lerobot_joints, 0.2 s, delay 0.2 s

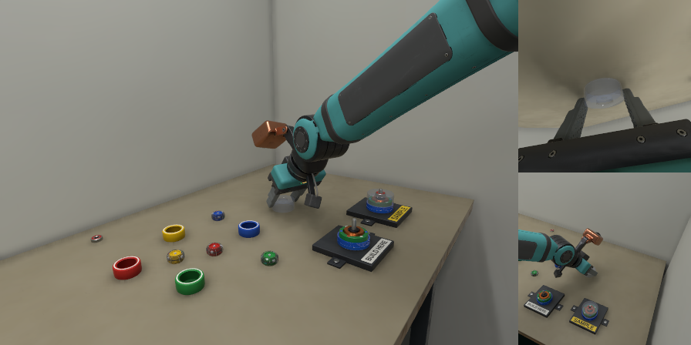R joints 36 -5 126 0 19 0, 574 -375 24, 52 -38 -76, 59 81 0, 56. Base. Camera 288 268 300, 46 -84 -28, -88 -46 -4
{"j1.pos": 36.1, "j2.pos": -5.0, "j3.pos": 125.6, "j4.pos": 0.0, "j5.pos": 18.9, "j6.pos": -0.3, "grip.pos": 51, "forward.pos": 0.0, "left.pos": 0.0, "turn_left.pos": 0.0}

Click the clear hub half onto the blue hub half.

{"j1.pos": 36.1, "j2.pos": -5.7, "j3.pos": 124.5, "j4.pos": -0.1, "j5.pos": 20.9, "j6.pos": -0.2, "grip.pos": 41, "forward.pos": 0.1, "left.pos": 0.0, "turn_left.pos": 0.0}
